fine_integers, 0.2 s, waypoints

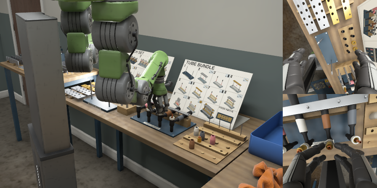R 416 99 953, 0 0 -100, 17 -99 0, 22, tips 19 -19 147, 18 19 147, -18 19 147, -18 -19 146. L 301 588 1069, 0 0 -100, 100 -9 0, 126, tips 18 74 147, 18 -74 147, -18 -74 147, -18 74 147. Base. Camera -263 -995 1529, 44 82 -35, 88 -48 0
41610,9914,95343,31298,2613,22,2249,1876,-1929,14661,1842,1920,14662,-1842,1925,14665,-1842,-1910,14635,30139,58837,106852,-23178,-21185,0,12610,1842,7400,14658,1842,-7406,14654,-1842,-7407,14654,-1842,7408,14654,0,0,0

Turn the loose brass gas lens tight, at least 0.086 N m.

42624,8607,95330,26470,16916,11,2113,1876,-1771,14659,1842,1866,14667,-1842,1867,14670,-1842,-1826,14640,30188,58813,106845,-23345,-21055,77,12610,1842,7401,14657,1842,-7407,14654,-1842,-7407,14654,-1842,7408,14653,43,-28,-3
